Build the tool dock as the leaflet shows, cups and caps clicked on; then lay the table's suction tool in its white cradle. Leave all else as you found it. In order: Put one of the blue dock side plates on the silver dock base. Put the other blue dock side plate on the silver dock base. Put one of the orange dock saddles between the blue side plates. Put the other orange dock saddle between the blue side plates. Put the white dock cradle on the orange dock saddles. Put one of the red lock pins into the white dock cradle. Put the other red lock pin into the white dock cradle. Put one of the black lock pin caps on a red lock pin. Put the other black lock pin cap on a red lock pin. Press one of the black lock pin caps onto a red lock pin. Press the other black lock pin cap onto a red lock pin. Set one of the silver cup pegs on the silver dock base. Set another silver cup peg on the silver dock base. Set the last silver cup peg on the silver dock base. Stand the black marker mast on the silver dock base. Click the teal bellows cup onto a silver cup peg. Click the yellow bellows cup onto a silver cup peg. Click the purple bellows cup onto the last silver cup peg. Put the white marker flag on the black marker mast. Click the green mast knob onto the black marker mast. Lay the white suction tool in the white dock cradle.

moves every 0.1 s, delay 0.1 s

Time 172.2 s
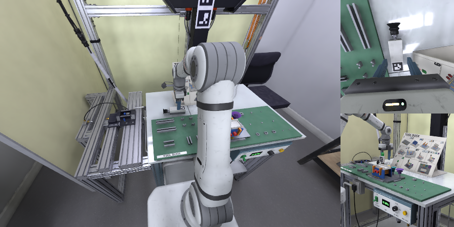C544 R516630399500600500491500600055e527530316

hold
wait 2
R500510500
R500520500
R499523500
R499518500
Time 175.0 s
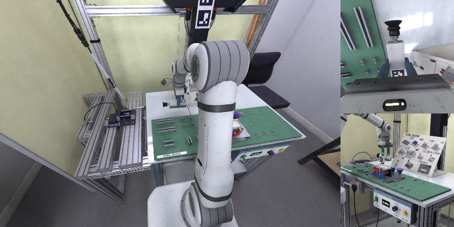C544 R516621399500600500490500600039e527528312

R524452483500499500500
R536464474500499500500
R545480468
R549492466499499500500
R551499465499499499500
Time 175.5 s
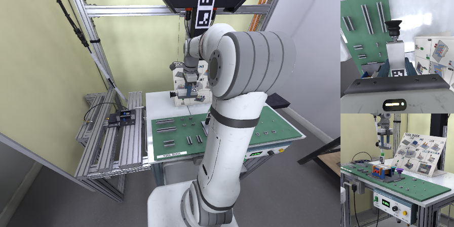C544 R530599389500600501488499599039e533522297

R551500464
R551500464500499499500
R551500465
R552500465499499500500
R551501464
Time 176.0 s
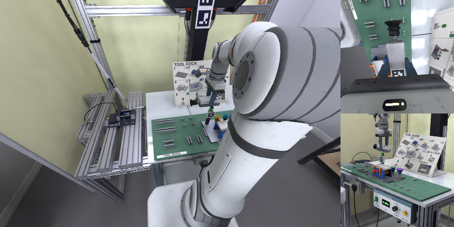C544 R557598370500600501487499599039e536519281

R550507465499499499500
R546515468
R533524478500499499500
R519529487
R508525495
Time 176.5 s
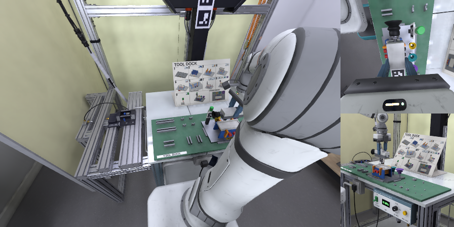C544 R580604354499600500485500599039e536519275

R503517498
R500510500
R500506500
hold
R500500500
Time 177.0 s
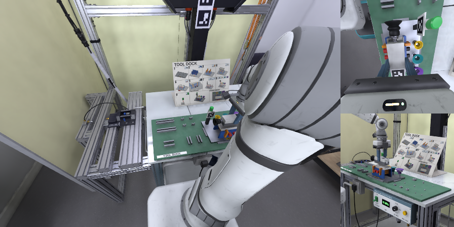C544 R582613352500600500485500599039e538519277

hold
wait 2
R500501500500500499500
R501503501500500498500
R501504501501500498500
R500505500
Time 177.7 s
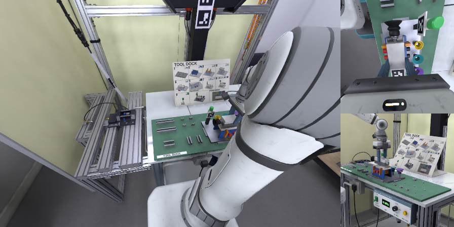C544 R582614352501600500485500599039e538519277

R500504499500500499500
R500505500
R500505500
R500505500
R500505500
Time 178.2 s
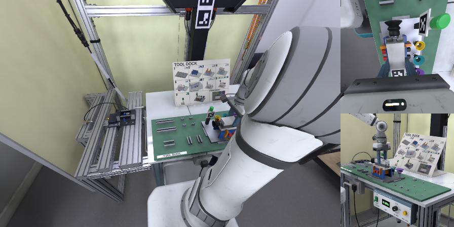C544 R582617352503600500484500599039e538519278

R500505500
R500503500
R500499500500500500500
hold
hold
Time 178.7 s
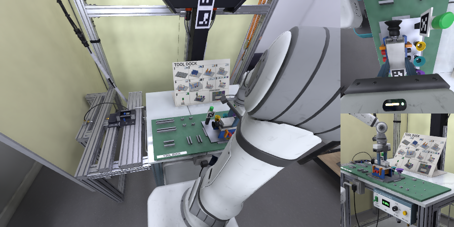C544 R582618352502600500484500599039e539519279

hold
hold
hold
R500500500500500499519
hold
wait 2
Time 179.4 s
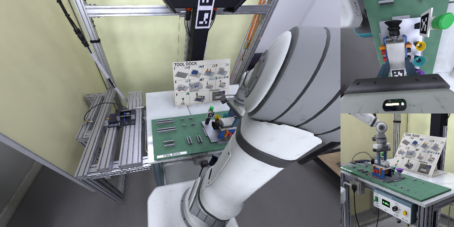C544 R582618352503600501484500599039e539519279

hold
hold
hold
hold
hold
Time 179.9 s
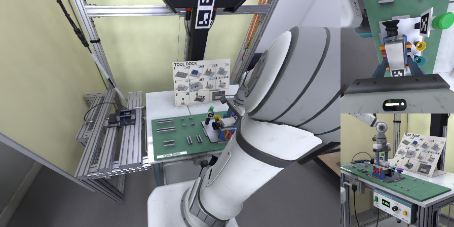C544 R582618352503600500484500599058e539519279

hold
R500487499
R500472499
R500458499
R500453500500500501540
R500457500500500501540
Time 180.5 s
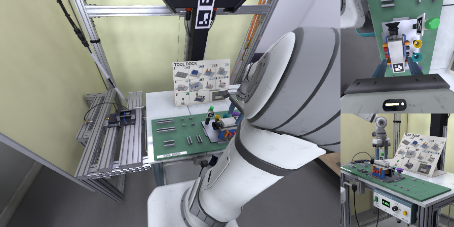C544 R582608352503600501484500599058e537519275

R500467500500500500540
R500479500500500500540
R500487500500500500534
R500492500
R500495500
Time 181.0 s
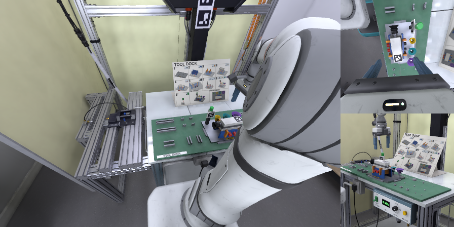C544 R582592352503600501484499599094e535519271

R500498500
hold
hold
hold
hold
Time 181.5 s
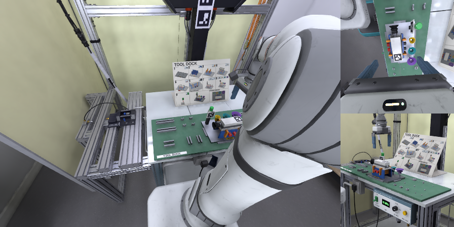C544 R582591352503600501484499599110e535519271

hold
hold
hold
hold
hold
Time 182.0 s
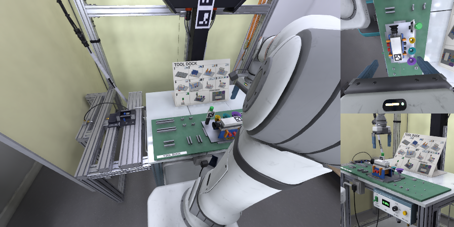C544 R582591352503600501484499599110e535519271

done
